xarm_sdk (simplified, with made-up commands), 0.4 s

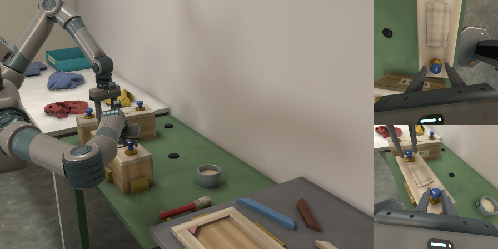R 496 -188 184, 41 63 -66, 84 -55 0, 33. L 478 62 179, 0 0 -100, -96 -27 0, 60. Base. Camera 2 -1757 912, 39 84 -37, 90 -43 -2
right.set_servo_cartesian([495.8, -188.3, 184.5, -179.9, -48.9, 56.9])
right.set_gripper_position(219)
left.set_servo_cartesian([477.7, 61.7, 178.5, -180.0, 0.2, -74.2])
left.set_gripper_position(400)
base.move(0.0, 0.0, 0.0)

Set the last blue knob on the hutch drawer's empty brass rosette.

right.set_servo_cartesian([495.9, -188.2, 176.7, -180.0, -48.9, 56.9])
right.set_gripper_position(155)
left.set_servo_cartesian([477.9, 61.9, 178.4, -180.0, 0.2, -74.2])
base.move(0.1, 0.0, 0.0)
